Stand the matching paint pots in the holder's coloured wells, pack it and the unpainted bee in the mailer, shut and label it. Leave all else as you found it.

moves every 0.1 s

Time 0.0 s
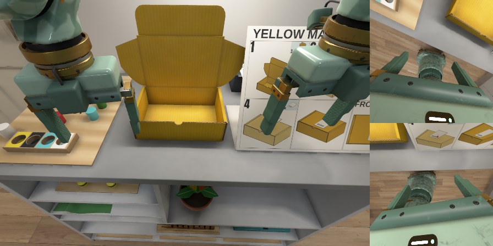C546 R550557302500600500599500517110e618525286 L466562300500600500598500517110e400511269 E490545

R500499499 L500499499
E510503
E535511
R500500500 L500500500 E568521
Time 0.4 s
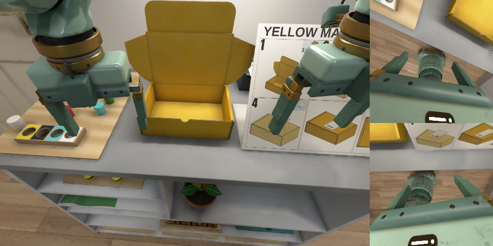C547 R556556298500600500600500509110e622525277 L471561302500600500599500510110e403510276 E494546

E593529
E600532
E585527
E554517
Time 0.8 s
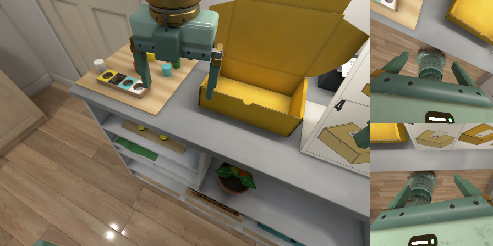C554 R578554274500600500596500471110e631522229 L502559310500600500596500471110e429508312 E517553

hold
hold
hold
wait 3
R500499499 L499499499
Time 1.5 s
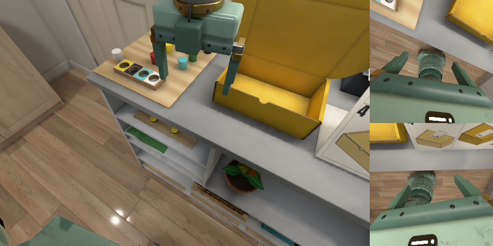C555 R581553269500600500594500465110e631522222 L507558310500600500594500466110e434507316 E520554

R499495499e499495498 L499495499e499492496
R499489498e498488496 L500489498e498483493
R499483498501500500500e497481494 L500483498e499475490
R499479498e496475492 L499478498501500500500e498471488
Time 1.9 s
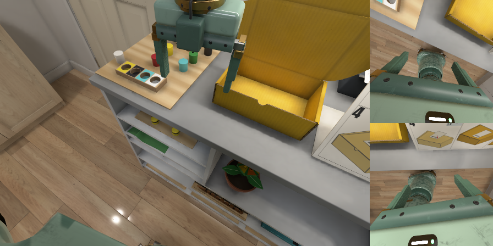C555 R582553271500600501594500465110e631522222 L508558312500600500594500465110e435505316 E520554

R499476498e495473493 L499475498e498470487
R500474500e495474495 L500474499e499471488
R500475499e495474495 L500475499e499473489
R499477499e495475494 L500477499e499475490
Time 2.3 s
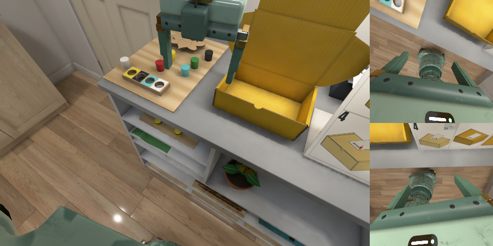C555 R583552275500600501594500465110e631519224 L509556316500600501594500466110e436501315 E520554

R499481499e496479495 L499481499e499480492
R500485500e497483496 L499484500e499484494
R500484500e497482496 L500484501e499483494
R500481499e496480496 L500482500e500481494
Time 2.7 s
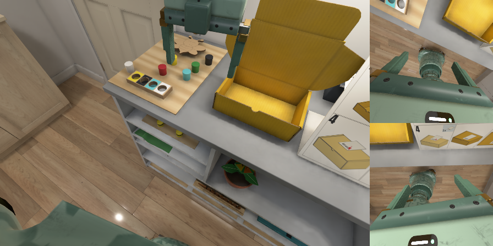C555 R584551279500600501594500465110e630518225 L510556319500600500594500466110e437500315 E520554

R499479499e496477496 L500479499e500478493
R499479500e496475495 L500479499e500477492
R500479500e496476495 L500479500e500478493
R500478500e496476496 L500479500e500478493
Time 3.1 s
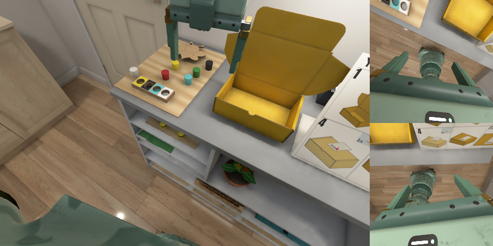C555 R586552283500600501594500465110e630517228 L512557324500600500594500465110e439501317 E520554

R500477500e496475496 L500477500e500477493
R500477500e496474496 L499477499e500476493
R500478500e496474496 L500478500e500477493
R500479500e496475496 L500479500e501478494
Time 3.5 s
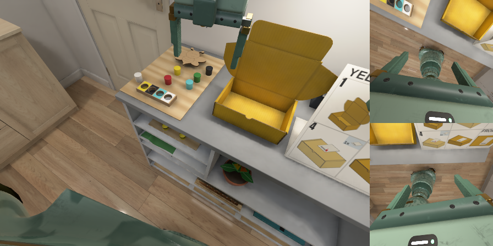C555 R588553287500600501594500465110e630516230 L513558328500600500594500466110e441501318 E520554

R500481500500500500500e496476496 L500481500e501479494
R500486500e497480497 L500486500e501482496
R500491500e498487499 L500492501499500500500e501489498
R500496501500500500500e499493499
